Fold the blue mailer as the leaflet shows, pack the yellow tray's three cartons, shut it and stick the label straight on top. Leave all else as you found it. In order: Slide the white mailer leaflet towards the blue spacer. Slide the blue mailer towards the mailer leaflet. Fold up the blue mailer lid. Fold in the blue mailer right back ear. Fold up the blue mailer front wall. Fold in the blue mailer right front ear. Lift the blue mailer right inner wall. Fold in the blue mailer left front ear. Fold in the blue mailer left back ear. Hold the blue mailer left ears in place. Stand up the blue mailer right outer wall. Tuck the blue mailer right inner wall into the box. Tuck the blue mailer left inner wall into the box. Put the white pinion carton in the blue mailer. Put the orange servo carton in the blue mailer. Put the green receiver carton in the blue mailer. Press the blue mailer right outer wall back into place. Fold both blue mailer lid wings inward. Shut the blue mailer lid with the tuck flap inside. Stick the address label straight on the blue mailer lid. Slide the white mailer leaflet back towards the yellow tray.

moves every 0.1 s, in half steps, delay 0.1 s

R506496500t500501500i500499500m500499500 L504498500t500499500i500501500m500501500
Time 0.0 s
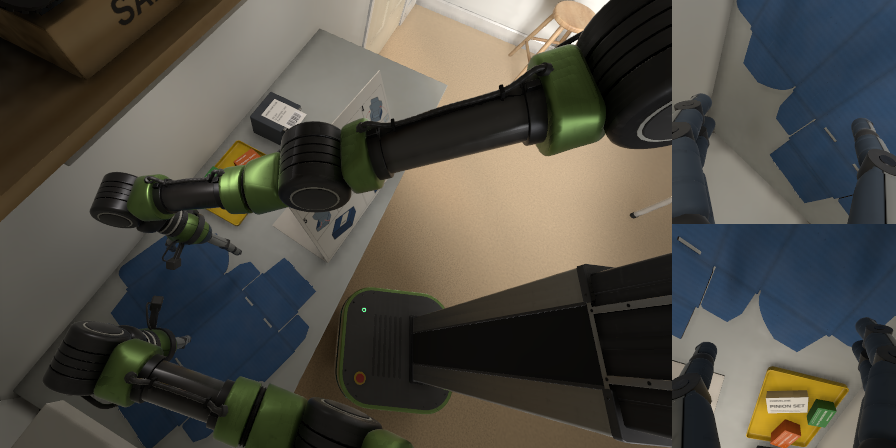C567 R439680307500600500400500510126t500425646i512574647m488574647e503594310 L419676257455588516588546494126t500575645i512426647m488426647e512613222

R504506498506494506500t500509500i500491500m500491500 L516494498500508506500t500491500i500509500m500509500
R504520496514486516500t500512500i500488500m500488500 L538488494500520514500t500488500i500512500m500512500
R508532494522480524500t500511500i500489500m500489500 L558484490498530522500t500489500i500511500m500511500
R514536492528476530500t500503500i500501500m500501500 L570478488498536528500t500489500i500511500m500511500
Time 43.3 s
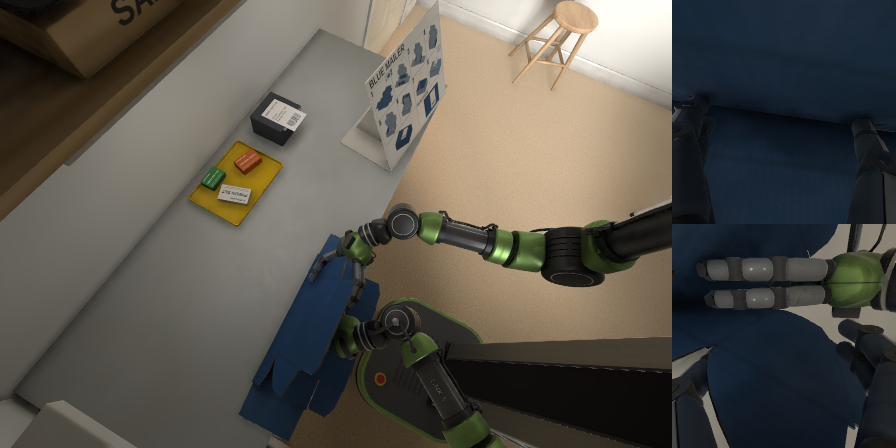C567 R511679285448523418565447445099t500442645i512558646m488558647e632639296 L503700268427558536460506409126t500576645i512425647m488426647e586639191

R420486542462514453500t500499500 Lt500489503
R422496542462512453500
R424506541462512453500 Li500508503
R426518542464510452500 Lt500489504
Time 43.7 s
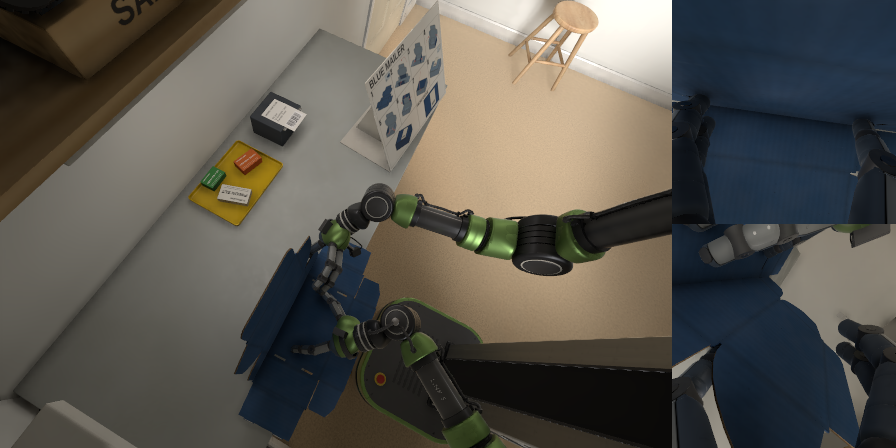C567 R498676292448519417542421456100t500441645i512558646m488558646e612637303 L502700268427558536460506409126t500576645i512425646m488426647e586639191

R439520535469508460500
Li500509503
hold
R495502504498502494500 Lt500489505
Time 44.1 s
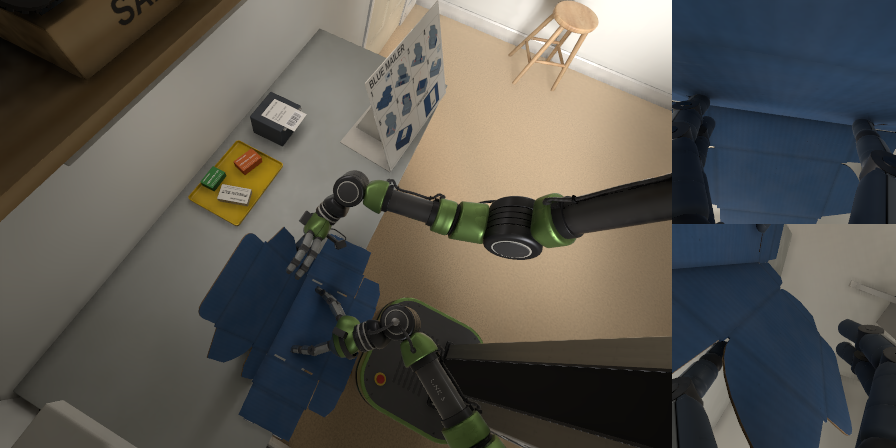C567 R489679296448516416524409468100t500441645i512558646m488558646e601633308 L502700268427559536460506409126t500576645i512425646m488426647e586639191

Lt500488505i500510504
hold
hold
R507500517 L498514501505502496500
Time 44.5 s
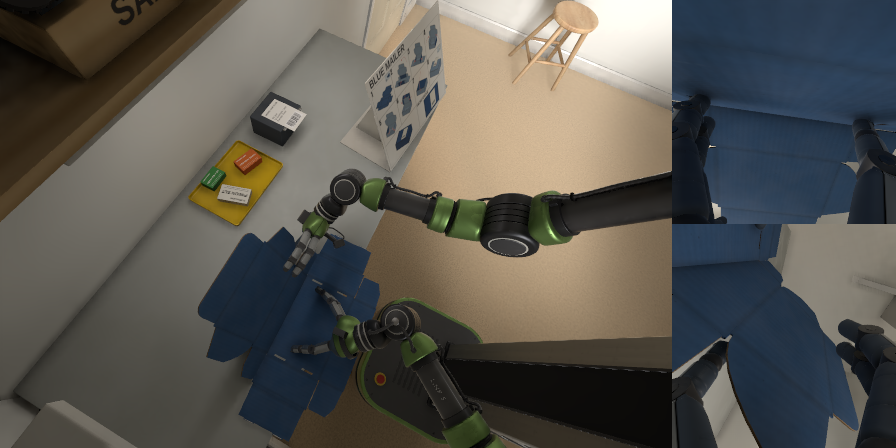C567 R489679297448516416522408469100t500441645i512558646m488558646e599632308 L503700268427558536460506409126t500576645i512425646m488426647e586639191

R515500533500502500500 L500514504
R523500547 L508514520507504495500i500510503
R529502551 L518514540t500487505
R530502555500502500500 L526514556
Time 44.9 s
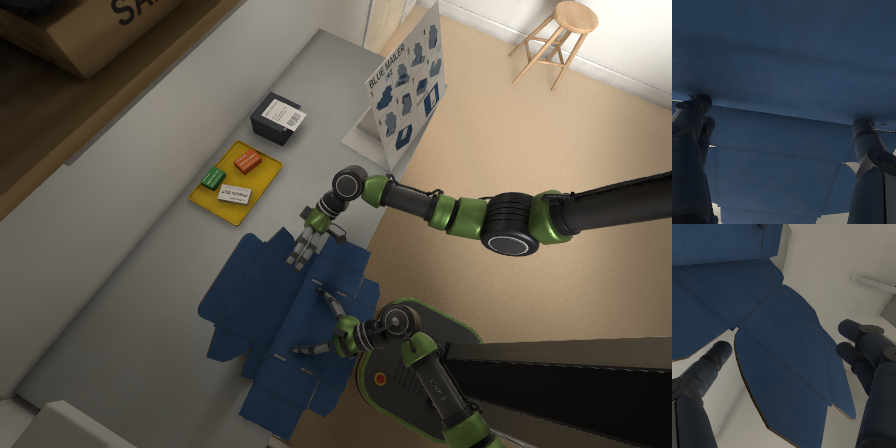C567 R490679301447516417521408468100t500441645i512558646m488558646e600632309 L503700269427558536460506409126t500576645i512427647m488426647e585639191

R530500555 L530516566503504497500
R529500557500502500500 L533516569503506497500t500487504i500501500
R528498555 L533518569i500498500
R528500555500502500500 L535518568t500489503i500495499
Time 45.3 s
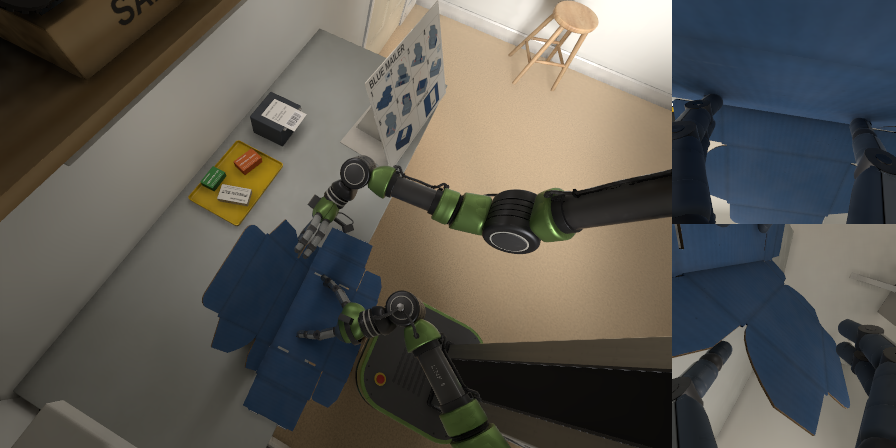C567 R495679310446516417521408468100t500441645i512558646m488558646e603633312 L507699279428558538458507409126t500573646i512435649m488426647e582639198

R528500555 L535518568502506495500t500490503i500493499
R528500555500504500500 L535518568t500492502i500491497
R527500552 L534518564t500494502i500488496
R520500539 L525518548t500496502i500486495
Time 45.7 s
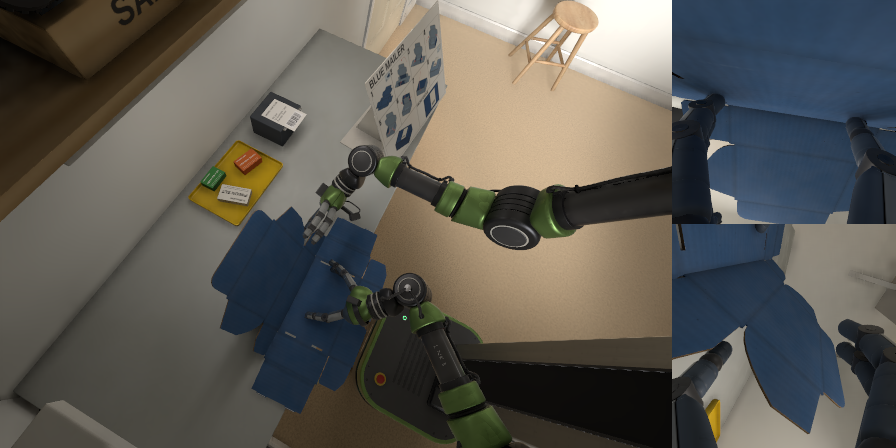C567 R500679318445516418521408468100t500441645i512558646m488558646e605633314 L512699289428558539457507410122t500570647i512437650m488426647e581639205

L516518530i500484494
Lt500497501i500482493
Lt500498501i500480492
Lt500497501i500495498
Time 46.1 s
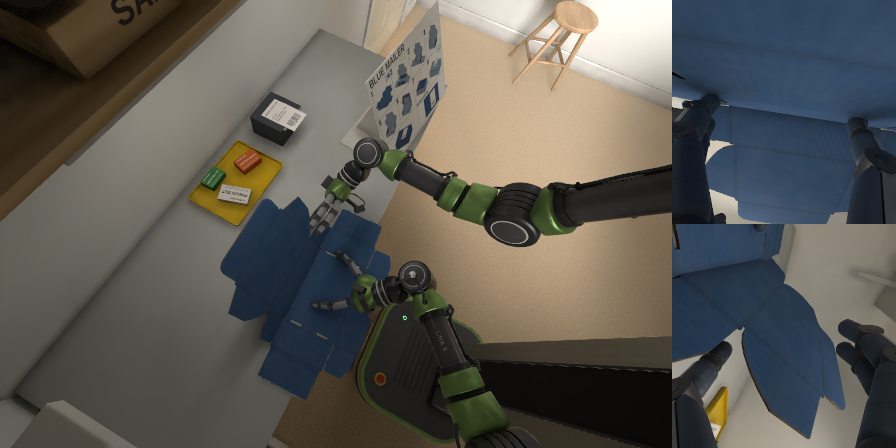C567 R502679322444516418520408468100t500441645i512558646m488558646e605633315 L514700294429558539456506410126t500573646i512424646m488426647e580638209

Li500504502
Lt500495502
Lt500495502i500506503
Li500505502
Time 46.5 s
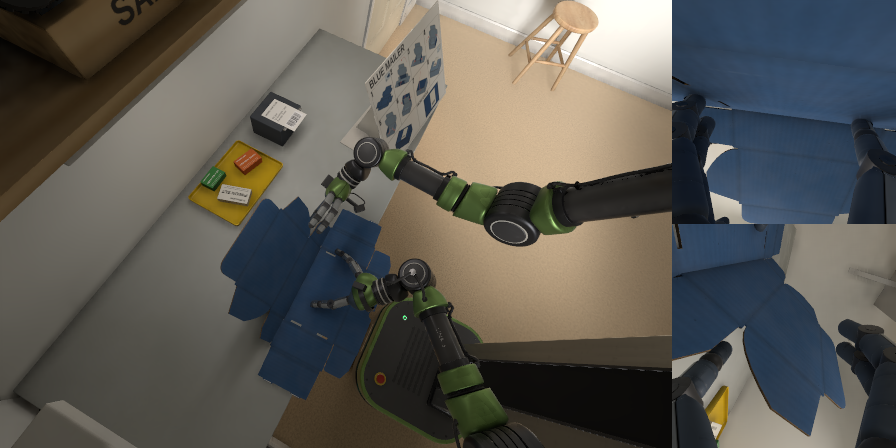C567 R502679323444516418520408468100t500441645i512558646m488558646e605633315 L514700295429558539456505411126t500575646i512422645m488426647e580638209

R501500497 L502514495i500505502
hold
Lt500495502i500505502
hold
R499500498
Li500505502
hold
R503504507502500499500t500509500i500491500m500491500 L502502495i500506502
R508514525506498498500t500513500i500487500m500487500 L502482493
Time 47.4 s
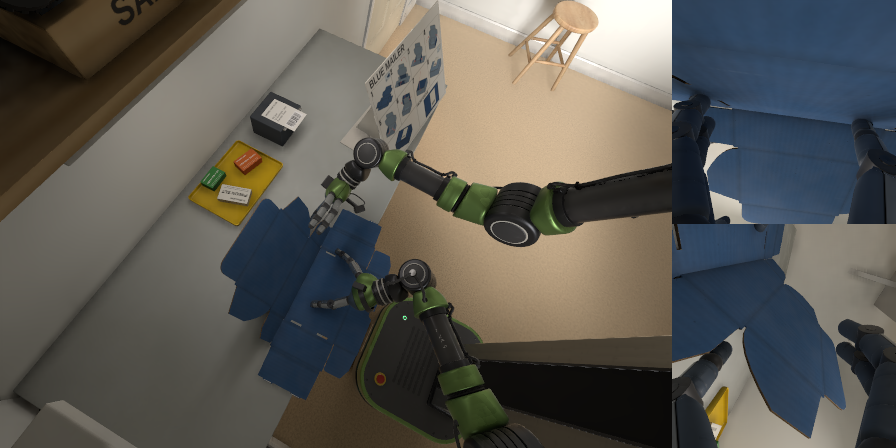C567 R502679322444516418520408468100t500441645i512558646m488558646e605633314 L514700295429558539455506411126t500575646i512425646m488426647e580638209

R511524532514494492500t500513500i500487500m500487500 L501474476505496496500
R510530524521488487500t500513500i500487500m500487500 L504478445504488499500
R509534507528484483500t500504500i500497500m500497500 L505496431500484500500t500502499i500498499
R509534494531484481500t500512499i500490500m500490500 L505522442t500504499i500496499
